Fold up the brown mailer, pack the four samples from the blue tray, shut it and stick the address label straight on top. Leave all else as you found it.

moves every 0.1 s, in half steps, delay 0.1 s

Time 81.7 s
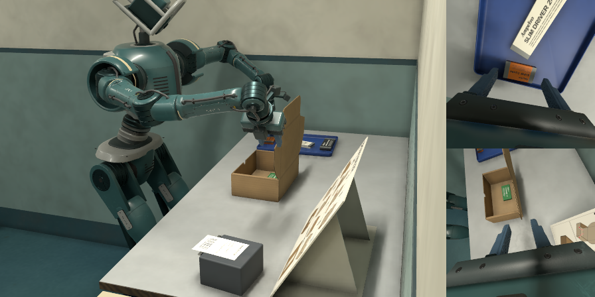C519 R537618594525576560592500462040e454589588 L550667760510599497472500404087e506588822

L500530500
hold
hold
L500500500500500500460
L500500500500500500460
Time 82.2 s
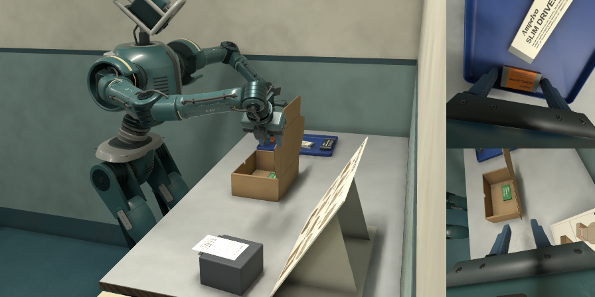C519 R537618594525576560592500462040e454589588 L550674760510599497472500404087e509589820

L500500500500500500460
L500500500500500500460
L500500500500500500490
L500500500500500500490
L500500500500500500490
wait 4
L500454500
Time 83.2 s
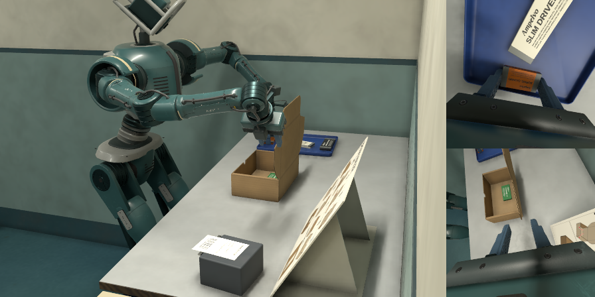C519 R537618594525576560592500462040e454589588 L550674760510599497472500404069e509589820

L499412496
L500402480
L500424459500502500500
L503448430
Re500500498 L504470407500504500500e572484449
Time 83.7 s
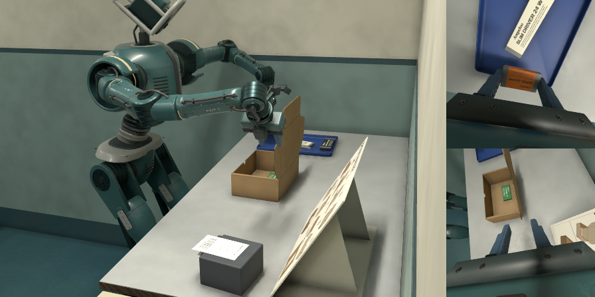C519 R537618594525576560592500462040e454589588 L551656755510599497471500404069e507588821

L504482393500504500500
L505486389500504500500
L502490385498504500500
L504490387498504500500
L504490387498504500500e562484402
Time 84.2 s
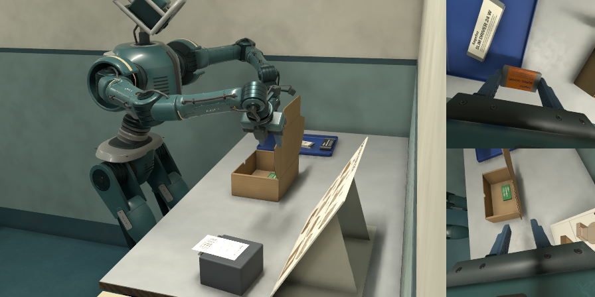C519 R537618594525577559592500462040e454589588 L551652727510599497468500405069e527584803

L504490387500504500500
L501490388500504500500
L493490389498506500500
L481494394
L468494396e520494402
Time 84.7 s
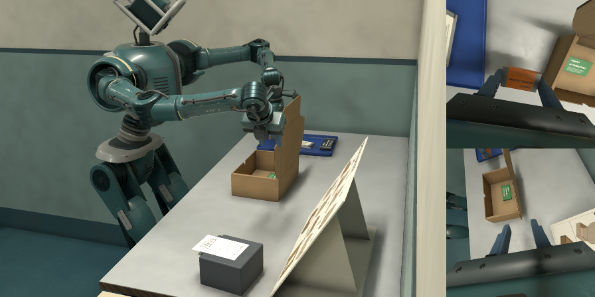C519 R537618594525577559592500462040e454590588 L551649698509599496464500407069e541581776

L454498399500502500500e513492400
L446498402500504500500e506494403
L443500405
L444504409
L456530429498502500500
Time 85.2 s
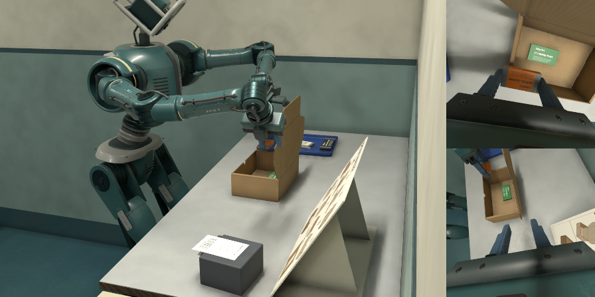C519 R537618594525577560592500462040e454590588 L538649672509599496462500407069e543581750

L473562456
Re500500500 L490590482e494544471
L497602493e495550483
L500588500e495542487
L500568502e496532491
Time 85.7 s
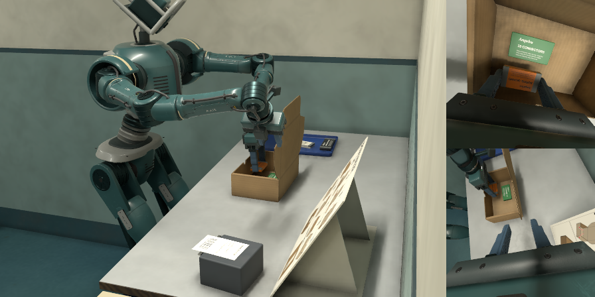C519 R537618594525576560592500462040e454589588 L532668664509600496461500408069e541590737

L502534502e498522498
L500508500
hold
hold
L500500500502500500510
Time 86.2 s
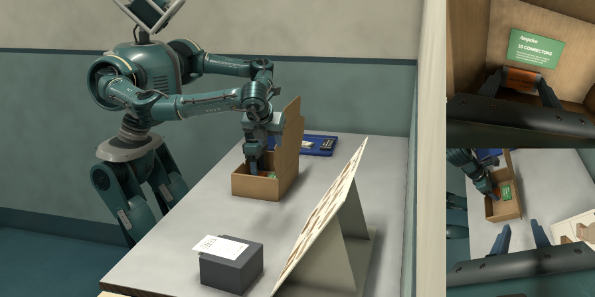C519 R537618594525576560592500462040e454589588 L532674664509599495461499408069e541595736

L500500500500500500509
L500500500500500500500
hold
L500492500
L500454500
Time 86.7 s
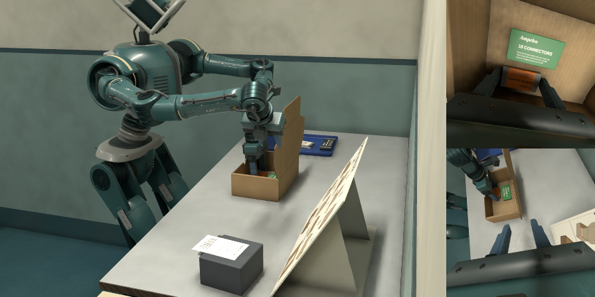C519 R537618594525576560592500462040e454589588 L532674664509599496461500408078e541595736

L500412500500500500460
Re500502500 L503394506500500500460e507440517
L507402515500502500460
L521434545500506500460
L535468575500510500463
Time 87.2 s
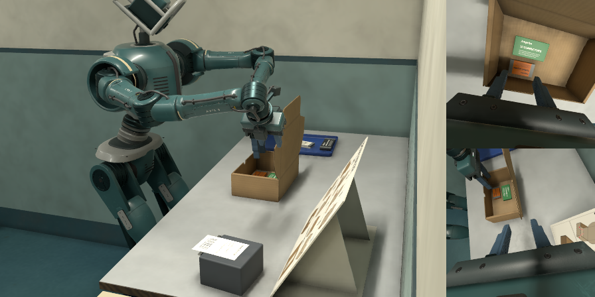C519 R537618594525576560592500462040e454590588 L533653666510599495460499408047e542584740

L547490595500514500500
L550496600502514500500e499494602
L550498602502514500500e492492604
L550498602500514500500e484494605
L549500605500514500500
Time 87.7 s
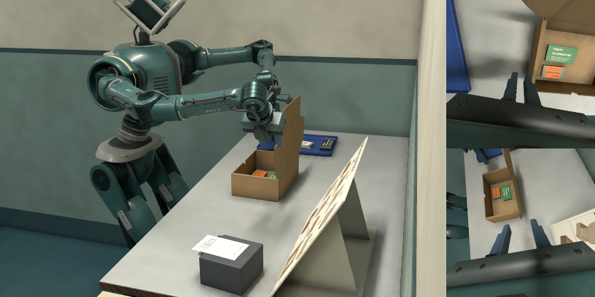C519 R537618594525576560592500462040e454590588 L546650691509599494450500414014e543581765

L549498605502514500500
L551498604502514500500
L550498600502514500500
L551498604500514500500e457502582
L550498602500514500500e457500572
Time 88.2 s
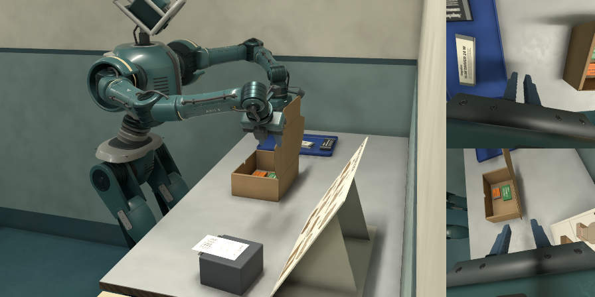C519 R537618594525576560592500462040e454590588 L559649717508599493439500421014e535583790

L550498602502512500500e459504561
L551498596502514500500e463504550
L557500583500524500500
L565502563500538500500
L576508534502560498500
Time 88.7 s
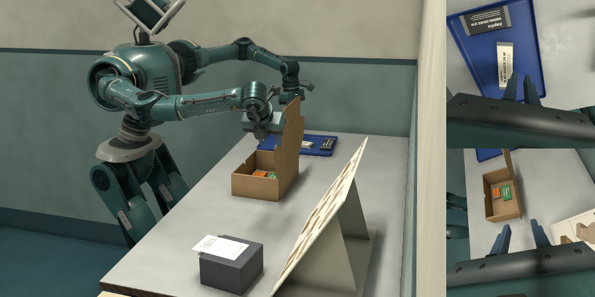C519 R537618594525576560592500462040e454590588 L573649741507599491426499432014e526583805

L584510512502578498500
L587512499502586498500
L589512497502586498500
L586512493500586498500e547508416
L582518494500584498500e547512407
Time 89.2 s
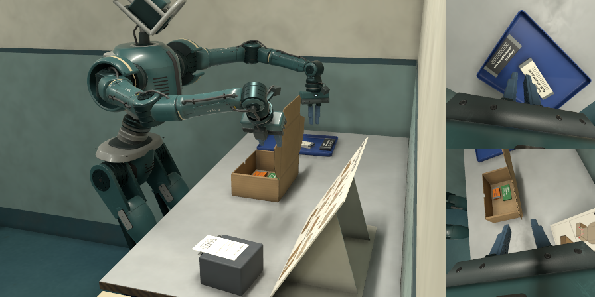C519 R537618594525577559592500462040e454590588 L595652744500599489400500495014e533585794

L566540493502564498500
L542560496502542498500
L520548498
L508518498500506498500
hold
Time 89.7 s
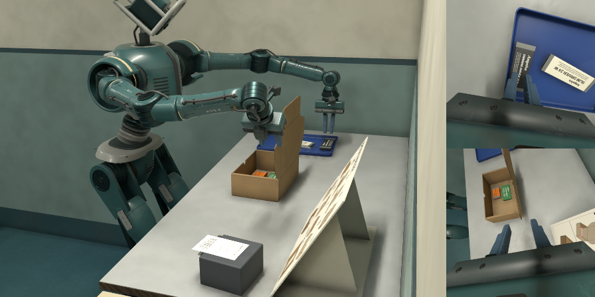C519 R537618594525577560592500462040e454590588 L608661743496599490406500535014e541592775

hold
hold
hold
L501530496
L502556491
L502556491
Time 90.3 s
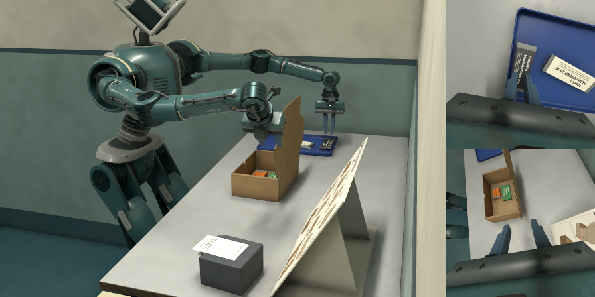C519 R537618594525576560592500462040e454590588 L608663742497599490407501536014e541593774

L502534498
L500520500
L498518500
L496520501
L491520504502502502500
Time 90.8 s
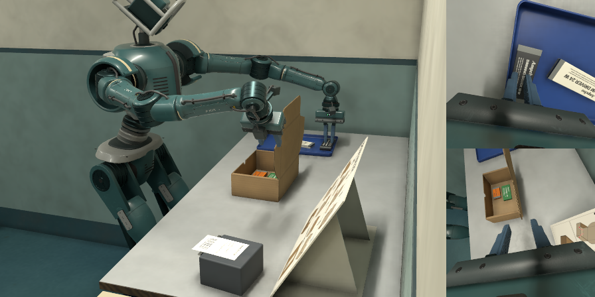C519 R537618594525576560592500462040e454590588 L608671741497599489407501536014e541597771

L487520505
L483520507
L485520507
L487518507
L489510506
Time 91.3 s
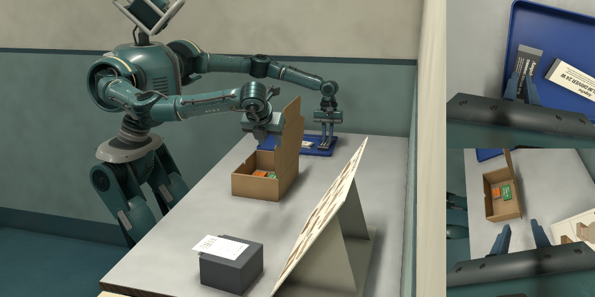C519 R537618594525576560592500462040e454590588 L606671742497599490407501536013e541597774

L495502505500500500540
L496488503500500500540
L496476503498500500539
L498468500e502478508
L500470500
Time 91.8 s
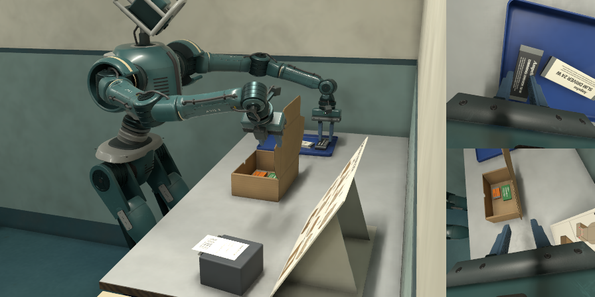C519 R537618594525576560592500462040e454590588 L605669743496599490407500537035e540595778

L500480500
hold
hold
hold
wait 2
L495520505500502500503
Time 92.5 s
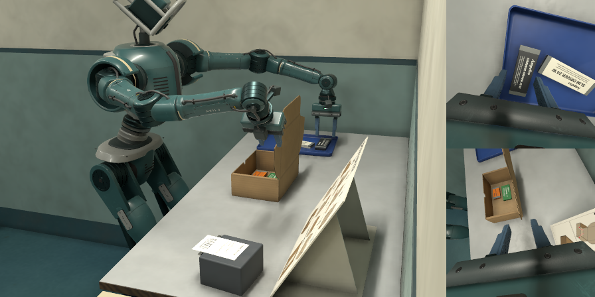C519 R537618594525576560592500462040e454590588 L605664742496599490407500536056e540592778

L490540510502506500500
L492550510
L499542504500502500500
L500524500
L500508500
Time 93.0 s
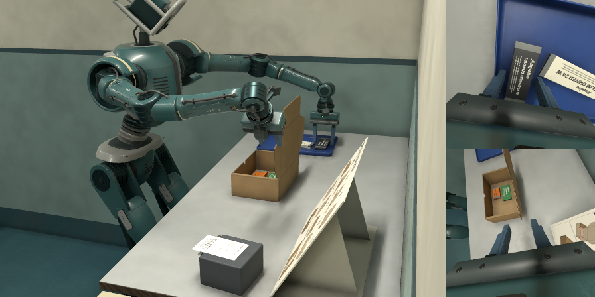C519 R537618594525576560592500462040e454590588 L603674744496599490408500539059e540596778

L500500500
L500500500500500500460
L500500500500500500460
L500500500500500500460
L500500500500500500460
L500500500500500500490
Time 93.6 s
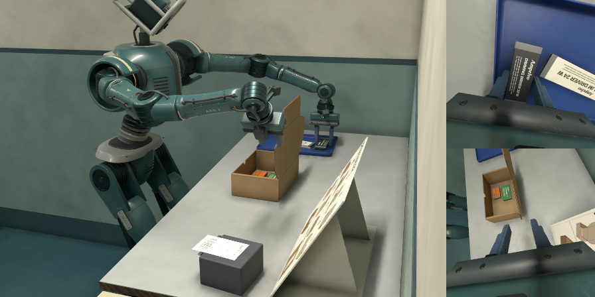C519 R537618594525576560592500462040e454590588 L603674744496599490408500539044e540597778

L500500500500500500490
L500500500500500500490
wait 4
L500456500
L496412501500498500500
L486400501500488500500e488448541
L471422499500474500500e483454548
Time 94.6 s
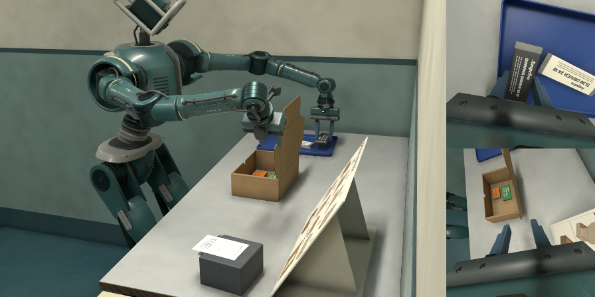C519 R537618594525576560592500462040e454590588 L603666744496599490408500538043e539593781

L455448501500450502500
L439466502498430502500
L429478502498418502500
L425482500498414502500
L424486496500414502500
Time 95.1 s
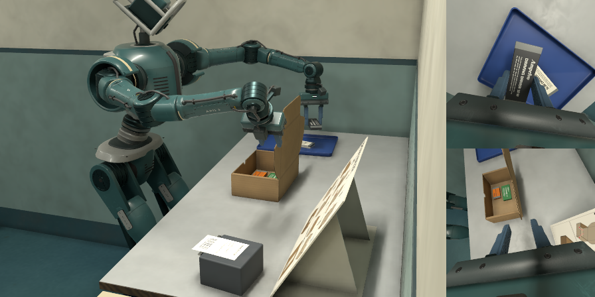C519 R537618594525576560592500462040e454590588 L590652745501599490400500491043e532585797

L427488492500418502500
L434488474498430500500e480488522
L440490453498444500500e500490500
L449494428500464502500e520492476
L454500409500480502500e534494457
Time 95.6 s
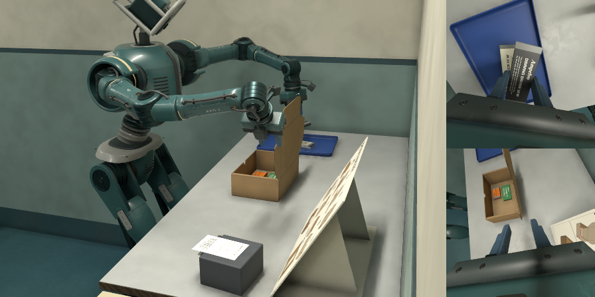C519 R537618594525576560592500462040e454590588 L572649740508599492427501432043e526583805

L459500396498488502500e543494439
L461500394498490500500e544492430
L459500394500488500500e542490423
L459500394500488500500
L461498394498490500500
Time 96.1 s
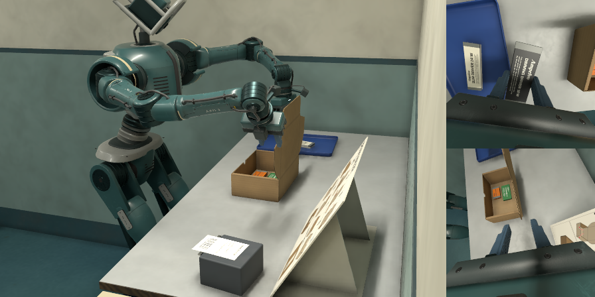C519 R537618594525577559592500462040e454590588 L561649714508599494437500422043e536581789

L461498394498490500500
L461500395500490500500
L461500395500488500500e519498397
L461498394498488500500e511494398
L459500394498490500500e503498391
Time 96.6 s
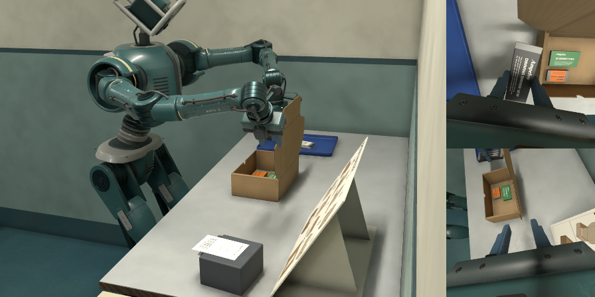C519 R537618594525576560592500462040e454590588 L550649687509599495445501416043e543581764

L461500395500490500500e495502393
L461498394500490500500e488502394
L459498394498488500500e480502396
L459500394498488500500
L461500395498490500500
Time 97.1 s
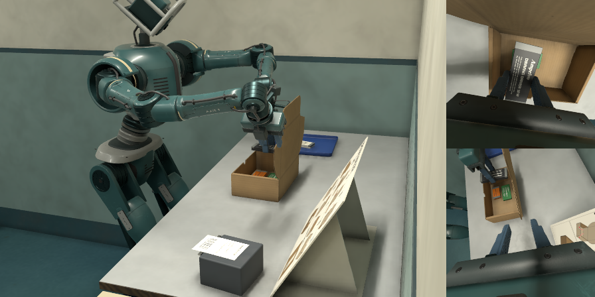C519 R537619594525577559592500462040e454590588 L540649659509599496454500411043e541581736

L462506401500490500500
L473530424
L482562450498496498500
L494592479498498498500e482544473
L501602496
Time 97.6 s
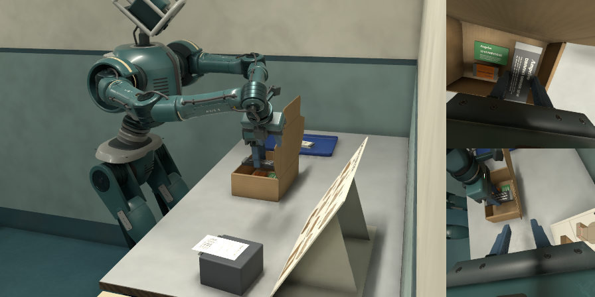C519 R537618594525576560592500462040e454590588 L531655637509599496461500408043e531587714

L502590502500500500500
L500566502
L500534500
hold
hold
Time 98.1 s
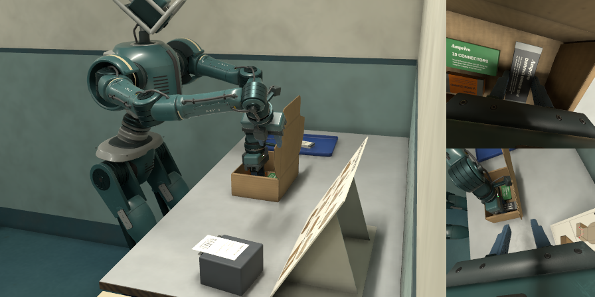C519 R537619594525576560592500462040e454589588 L531674637510599496461500408043e528597711

hold
L502500502500500500510
L502500502500500500509
hold
hold
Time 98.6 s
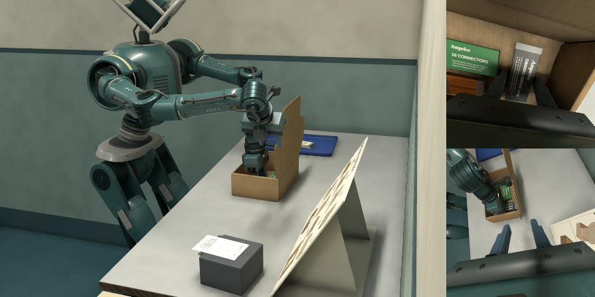C519 R537618594525576560592500462040e454589588 L531674637510599496461500408052e528597711

L500492500
L500454500
L500412500
L501394504e516436517
L503404516500500502512
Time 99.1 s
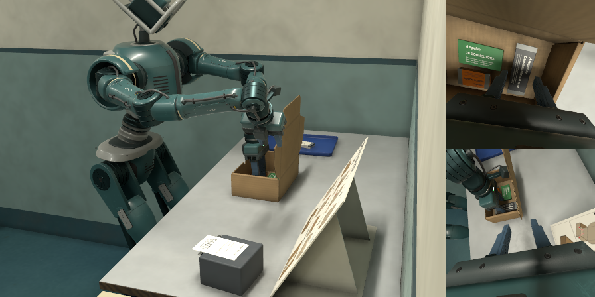C519 R537618594525576560592500462040e454589588 L531662637510599496461500408052e530593712

L515434546
L527466576500502500500
L535488597e541478596
L537494605500504500500
L536498609
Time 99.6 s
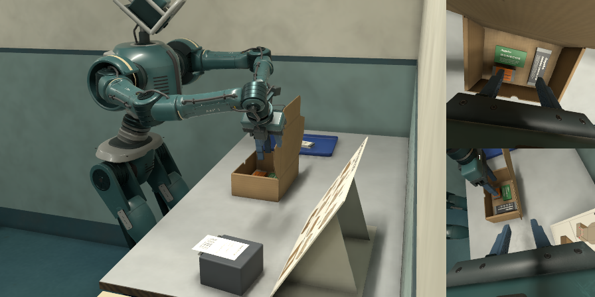C519 R537619594525576560592500462040e454589588 L537650654510599495460499408064e538582727

L537496605
L537498607502502500500
L537498607502504500500e505490607
L537498607e498492602
L539498606500502502500e490496606
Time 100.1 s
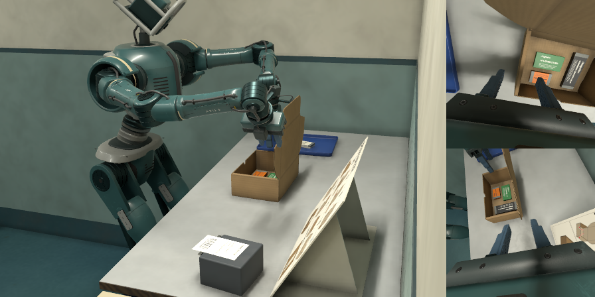C519 R537619594525576560592500462040e454590588 L547649681510599495458500409064e543581755

L541500606500504500500
L541504604502506500500
L541508606502508500500
L543510606502508500500
L545510603500508500500e463502581
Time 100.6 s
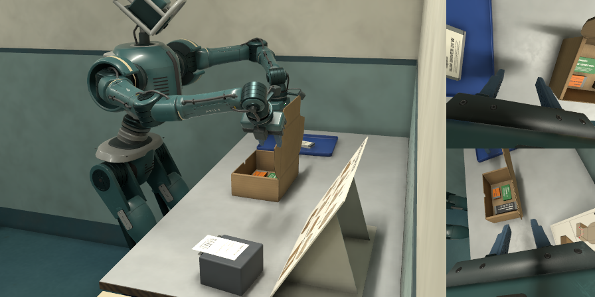C519 R537618594525576560592500462040e454590588 L558650709509599495453500412064e539581782

L545508603500508500500
L543506604502508500500
L543508604502508500500
L542512602502508500500
L541518596500506500500
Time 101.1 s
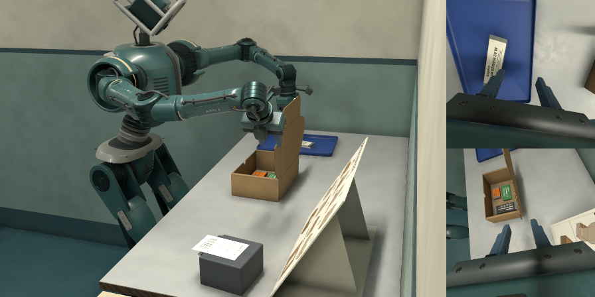C519 R537618594525576560592500462040e454590588 L569652736509599494447500415064e529584802

L533538573500504500500
L522556549502504500500
L509544525502502500500
L504516509e500498502
Le500494502
